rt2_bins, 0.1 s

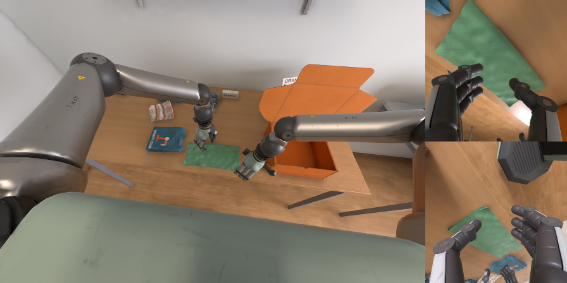R 397 -108 932, 0 22 -98, -88 46 11, 50, tips 0 -34 145, 23 34 147, 0 34 147, -23 34 147. L 518 86 932, -2 -5 -100, 67 -75 3, 44, tips 0 31 145, 23 -30 146, 0 -30 146, -23 -30 147. Base. Head 7 57. Camera 125 8 1573, 53 7 -84, 13 -99 0

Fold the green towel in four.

0 129 127 129 132 128 121 145 128 127 128 128 129 128 128 129 128 128 129 128 134 119 129 128 128 116 166 128 128 128 128 128 128 128 128 128 128 128 128 128 128 128 128 128
